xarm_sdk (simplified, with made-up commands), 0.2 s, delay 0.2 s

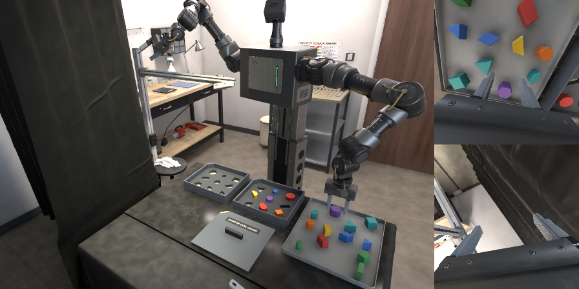R 528 -471 657, 60 -62 -50, 80 44 41, 110. L 282 524 91, 0 0 -100, 26 -96 0, 52. Base. Camera 1201 874 815, -58 -69 -43, -75 66 -4
right.set_servo_cartesian([527.7, -470.8, 657.3, 140.7, 49.9, 86.9])
right.set_gripper_position(850)
left.set_servo_cartesian([281.6, 523.8, 91.2, 179.8, -0.1, 15.2])
left.set_gripper_position(398)
base.move(0.0, 0.0, 0.0)

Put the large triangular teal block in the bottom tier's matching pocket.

right.set_servo_cartesian([528.2, -471.1, 657.0, 140.7, 49.9, 87.0])
left.set_servo_cartesian([264.1, 583.5, 73.6, 179.7, 0.1, 6.9])
